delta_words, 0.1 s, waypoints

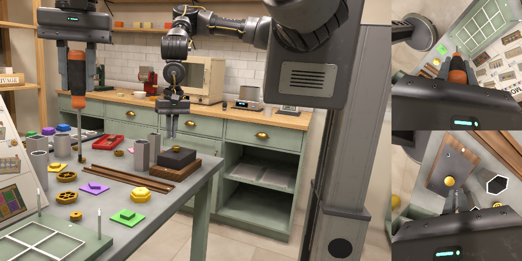R -67 261 978, 0 100 0, -93 0 -36, 8. L -205 60 523, 0 100 0, -99 0 -16, 29. Base. Camera 388, 2 24 97, 100 -7 0

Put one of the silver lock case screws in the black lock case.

R right 21 down 16 near 46 ccw 19 close 2 L right 1 cw 1 close 29 B500500500
